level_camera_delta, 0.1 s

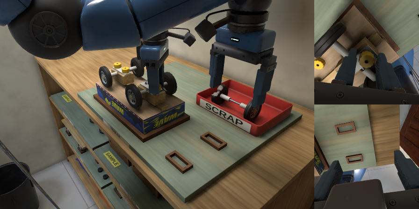R 153 232 434, 0 100 0, 60 0 -80, 94. L -11 303 602, 0 100 1, -29 1 -96, 35. Base. Camera 1248, -2 52 86, 100 3 0

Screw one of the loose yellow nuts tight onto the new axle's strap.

R500500500 L500500500500500500484 B500500500
